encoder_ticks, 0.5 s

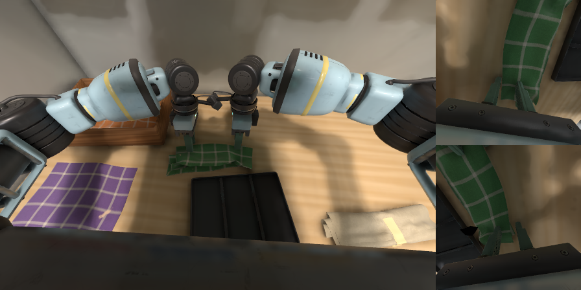R joints 119 17 -92 86 96 -90 -18, 506 -44 29, -16 0 -99, 99 -6 -16, 31. L joints 108 26 -79 91 91 -100 -24, 493 106 22, -24 -1 -97, -97 -1 24, 31. Torso joints 341. Base. Head 3 55. Camera 208 4 430, 57 3 -82, 5 -100 0
3397,2240,1000,3024,3140,1023,1844,31,3279,2340,1144,3085,3081,905,1777,31,341,0,0,2048,2082,2674

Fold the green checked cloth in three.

3408,2307,1002,3133,3108,1038,1895,31,3285,2389,1157,3153,3063,915,1838,34,341,0,0,2048,2083,2673
